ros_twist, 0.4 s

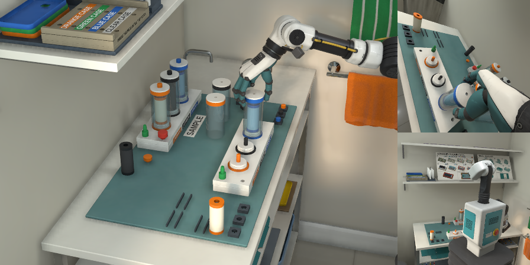R 504 -434 984, 0 -1 -100, 96 29 -1, 60, tips 16 9 124, 24 84 126, 6 84 126, -10 40 66, -22 39 59. Base. Camera 746 1261 1889, -4 -86 -51, -100 5 -1

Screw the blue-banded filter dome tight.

twist: {linear: {x: 0.000, y: 0.000, z: 0.000}, angular: {x: 0.01, y: 0.00, z: 1.47}}
gripper: {position: 0.060}
thumb: {thumb_x: 0.000, thumb_y: 0.000, thumb_z: 0.000}
index: {index_x: 0.000, index_y: 0.000, index_z: 0.000}
middle: {middle_x: 0.000, middle_y: 0.000, middle_z: 0.000}
ring: {ring_x: 0.000, ring_y: 0.000, ring_z: 0.000}
little: {little_x: 0.000, little_y: 0.000, little_z: 0.000}
cmd_vel: {linear: {x: 0.000, y: 0.000}, angular: {z: 0.000}}
